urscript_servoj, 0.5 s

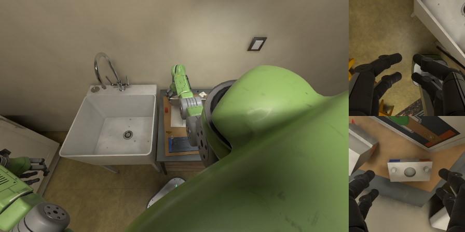R joints 34 34 16 40 154 97 41, 577 -515 77, 15 -4 -99, 25 97 0, 104, tips 18 -60 147, 18 60 147, -18 60 147, -18 -60 147. L joints 15 4 72 31 128 138 -157, 553 323 224, 0 0 -100, 0 -100 0, 17, tips 18 17 146, 18 -16 146, -18 -16 147, -18 16 146. Torso joints 802. Base. Camera 85 -48 835, 39 -37 -84, -68 -73 0
servoj([0.5932, 0.5875, 0.2769, 0.6961, 2.6837, 1.6862, 0.7121]) # right
rq_move(45) # right
set_thumb([0.018, -0.060, 0.147]) # right
set_index([0.018, 0.060, 0.147]) # right
set_middle([-0.018, 0.060, 0.147]) # right
set_ring([-0.018, -0.060, 0.147]) # right
servoj([0.2639, 0.0755, 1.2651, 0.5427, 2.2321, 2.4021, -2.7455]) # left
rq_move(221) # left
set_thumb([0.018, 0.017, 0.146]) # left
set_index([0.018, -0.016, 0.146]) # left
set_middle([-0.018, -0.016, 0.147]) # left
set_ring([-0.018, 0.016, 0.146]) # left
set_torso([0.802])
set_base([0.000, 0.000, 0.0000])

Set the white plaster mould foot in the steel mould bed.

servoj([0.5810, 0.6817, 0.1331, 0.5942, 2.7628, 1.4902, 0.7957]) # right
rq_move(44) # right
servoj([0.2633, 0.0785, 1.2623, 0.5415, 2.2325, 2.4011, -2.7443]) # left
set_thumb([0.018, 0.016, 0.146]) # left
set_middle([-0.018, -0.016, 0.146]) # left
